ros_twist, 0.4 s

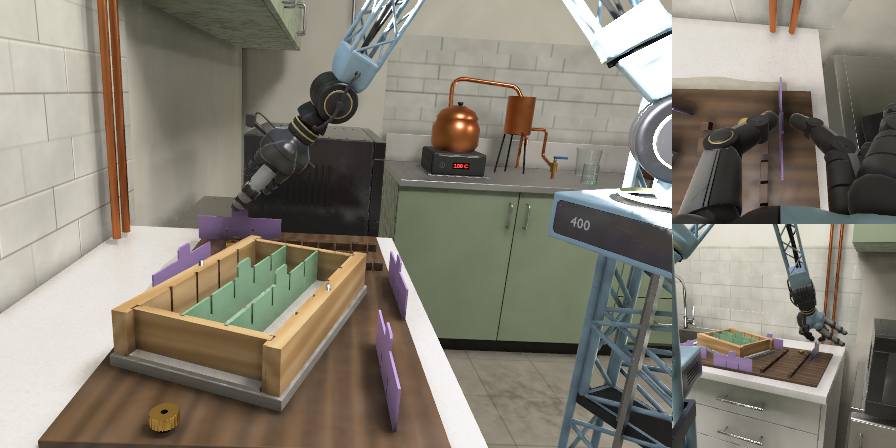R 609 -511 105, 54 -34 -77, -46 -89 7, 14, tips 0 -20 176, 30 125 157, 0 18 178, -30 122 159. Camera 865 461 331, -42 -87 -26, -90 42 6

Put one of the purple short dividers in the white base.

twist: {linear: {x: 0.000, y: 0.000, z: -0.039}, angular: {x: 0.00, y: 0.00, z: 0.00}}
gripper: {position: 0.015}
thumb: {thumb_x: 0.000, thumb_y: 0.000, thumb_z: 0.000}
index: {index_x: 0.000, index_y: 0.000, index_z: 0.000}
middle: {middle_x: 0.000, middle_y: 0.000, middle_z: 0.000}
ring: {ring_x: 0.000, ring_y: 0.000, ring_z: 0.000}
